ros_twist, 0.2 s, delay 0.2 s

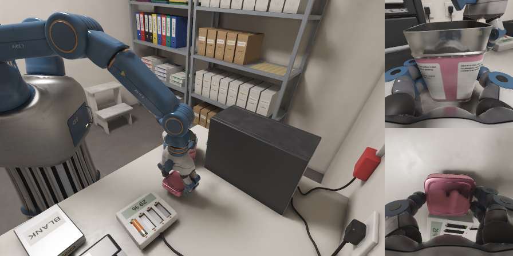R 594 -327 952, 0 0 -100, 77 -64 0, 75, tips 0 -49 115, 15 49 117, -15 49 117. L 619 -153 947, 39 -91 -12, -92 -39 0, 67, tips 0 48 116, 15 -42 117, -15 -42 118. Camera 579 -774 1426, 10 84 -53, 100 -8 6

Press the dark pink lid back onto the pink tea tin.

right_twist: {linear: {x: -0.011, y: 0.084, z: 0.151}, angular: {x: -0.13, y: -0.22, z: 0.77}}
right_gripper: {position: 0.060}
right_thumb: {thumb_x: 0.000, thumb_y: 0.000, thumb_z: 0.000}
right_index: {index_x: 0.000, index_y: 0.000, index_z: 0.000}
right_middle: {middle_x: 0.000, middle_y: 0.000, middle_z: 0.000}
left_twist: {linear: {x: 0.000, y: 0.000, z: 0.000}, angular: {x: 0.00, y: 0.00, z: 0.00}}
left_gripper: {position: 0.052}
left_thumb: {thumb_x: 0.000, thumb_y: 0.000, thumb_z: 0.000}
left_index: {index_x: 0.000, index_y: 0.000, index_z: 0.000}
left_middle: {middle_x: 0.000, middle_y: 0.000, middle_z: 0.000}
